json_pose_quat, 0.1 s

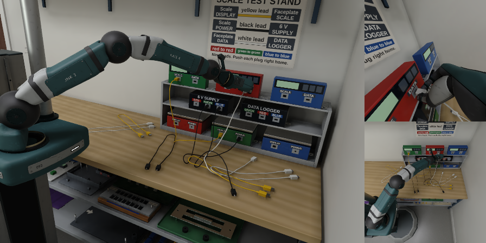R 569 679 297, -4 85 -52, 100 2 -5, 3, tips 14 34 124, 16 59 126, 6 45 63. Base. Camera 798 -455 584, -39 84 -37, 90 44 5
{"arm": {"position": [0.569, 0.679, 0.297], "rotation": [0.364, -0.620, -0.614, -0.325], "gripper": 0.003, "thumb": [0.014, 0.034, 0.124], "index": [0.016, 0.059, 0.126], "middle": [0.006, 0.045, 0.063]}, "base": [0.000, 0.000, 0.000]}

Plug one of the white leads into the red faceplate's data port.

{"arm": {"position": [0.568, 0.685, 0.298], "rotation": [0.366, -0.618, -0.614, -0.327], "gripper": 0.000, "thumb": [0.020, 0.062, 0.112], "index": [0.021, 0.030, 0.112]}, "base": [0.000, 0.000, 0.001]}
